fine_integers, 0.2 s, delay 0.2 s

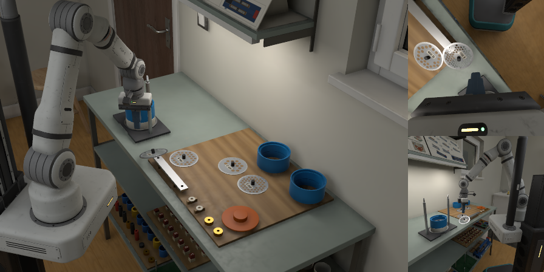R 147 440 122, 0 1 -100, -99 -17 -1, 0. Base. Camera 764 -1030 1099, -20 81 -54, 97 25 0
14655,44017,12247,-23951,20206,13,0,0,0,0

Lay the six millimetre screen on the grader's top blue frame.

18838,43697,8027,-23950,20216,42,2800,0,-1,3
